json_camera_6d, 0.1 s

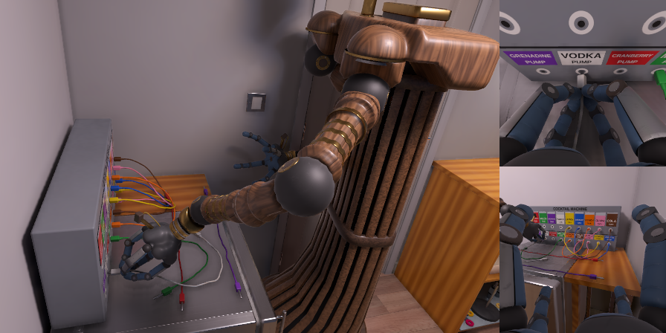R 4 -34 1509, -82 1 -57, -55 30 78, 195, tips 0 -110 179, 109 0 179, 0 109 179, -109 0 179. L -349 290 1015, -80 60 8, -57 -79 22, 8, tips 0 11 176, 10 -6 175, -1 -16 178, -13 -1 178. Base. Camera 810, 10 -89 -45
{"right": {"position": [0.004, -0.034, 1.509], "rotation": [-0.181, -0.952, 0.245, -0.546, 0.305, 0.781], "gripper": 0.195, "thumb": [0.000, -0.110, 0.179], "index": [0.109, 0.000, 0.179], "middle": [0.000, 0.109, 0.179], "ring": [-0.109, 0.000, 0.179]}, "left": {"position": [-0.349, 0.290, 1.015], "rotation": [-0.192, -0.133, -0.972, -0.570, -0.791, 0.221], "gripper": 0.008, "thumb": [0.000, 0.011, 0.176], "index": [0.010, -0.006, 0.175], "middle": [-0.001, -0.016, 0.178], "ring": [-0.013, -0.001, 0.178]}, "base": [0.000, 0.000, 0.000]}

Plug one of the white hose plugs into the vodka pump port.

{"right": {"position": [0.003, -0.033, 1.509], "rotation": [-0.183, -0.952, 0.247, -0.545, 0.307, 0.780], "gripper": 0.195, "thumb": [0.000, -0.110, 0.179], "index": [0.109, 0.000, 0.179], "middle": [0.000, 0.109, 0.179], "ring": [-0.109, 0.000, 0.179]}, "left": {"position": [-0.368, 0.292, 1.008], "rotation": [-0.191, -0.135, -0.972, -0.570, -0.791, 0.222], "gripper": 0.009, "thumb": [0.000, 0.015, 0.179], "index": [0.013, 0.000, 0.177], "middle": [0.000, -0.014, 0.178], "ring": [-0.012, 0.000, 0.178]}, "base": [0.000, 0.000, 0.000]}
